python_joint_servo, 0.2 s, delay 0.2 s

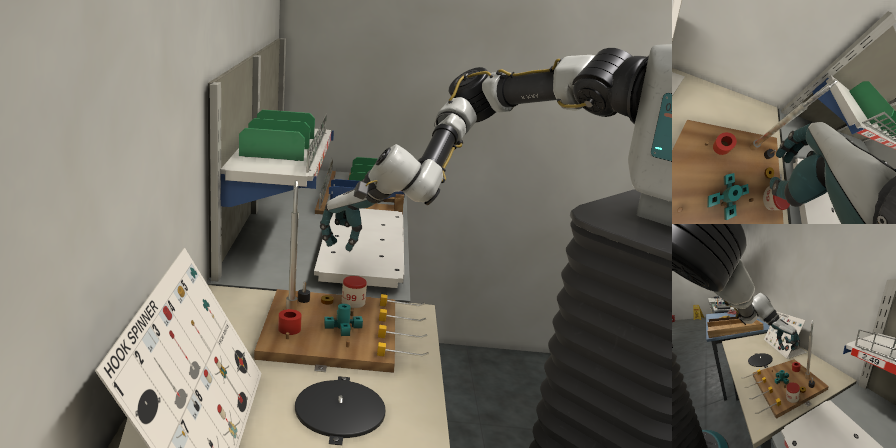R joints -35 76 114 22 -76 111, 320 -555 194, -2 -6 -100, 33 -94 5, 28, tips 15 25 124, 24 68 125, 7 68 125, -10 40 66, -21 39 60. Torso joints 449. Base. Camera 1223 509 764, -60 -72 -35, -78 62 6
arm.servo_j([-0.615, 1.334, 1.985, 0.383, -1.319, 1.941])
arm.gripper.move(0.028)
arm.move_thumb(0.015, 0.025, 0.124)
arm.move_index(0.024, 0.068, 0.125)
arm.move_middle(0.007, 0.068, 0.125)
arm.move_ring(-0.010, 0.040, 0.066)
arm.move_little(-0.021, 0.039, 0.060)
torso.move(0.449)
base.move(0.000, 0.000, 0.000)

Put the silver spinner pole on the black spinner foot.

arm.servo_j([-0.717, 1.318, 1.680, 0.324, -0.896, 2.168])
arm.move_index(0.024, 0.069, 0.125)
arm.move_ring(-0.010, 0.041, 0.067)
